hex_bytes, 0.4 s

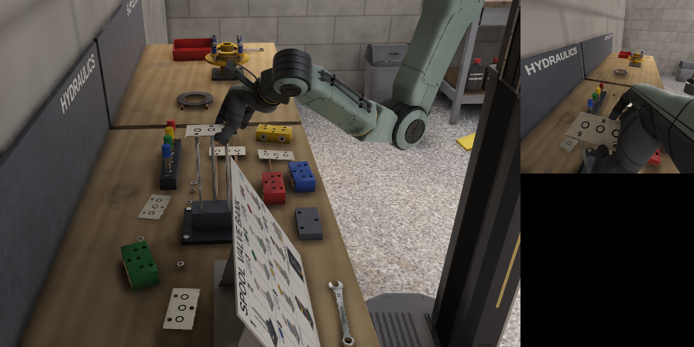R -92 481 1005, -55 83 -2, -6 -1 100, 31, tips 21 22 133, 21 90 134, 8 54 76, -13 51 68. Base. Camera 733, 0 50 87, 100 -1 0

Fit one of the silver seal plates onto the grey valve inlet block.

7BB805852800800800DE4800800800800800800800800800800800800800800800
